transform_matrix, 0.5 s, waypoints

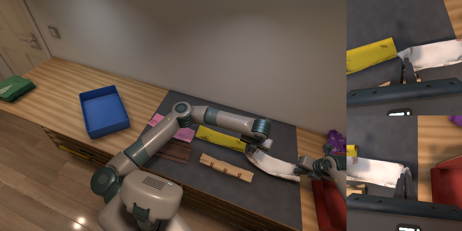R 672 -393 996, 34 14 -93, 12 -99 -10, 3. L 650 -171 995, 32 -7 -94, 5 -99 10, 8. Base. Camera -25 -127 1820, 55 38 -74, 60 -80 3
right matrix: 0.933 0.123 0.337 0.672 0.082 -0.987 0.135 -0.393 0.350 -0.098 -0.932 0.996; gripper: 0.003
left matrix: 0.946 0.054 0.320 0.650 0.082 -0.994 -0.074 -0.171 0.314 0.096 -0.944 0.995; gripper: 0.008
base: 0.000 0.000 0.000

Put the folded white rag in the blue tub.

right matrix: 0.939 -0.014 0.343 0.629 -0.047 -0.995 0.088 -0.277 0.340 -0.099 -0.935 1.054; gripper: 0.005
left matrix: 0.949 -0.085 0.303 0.639 -0.052 -0.992 -0.117 -0.054 0.310 0.095 -0.946 1.052; gripper: 0.006
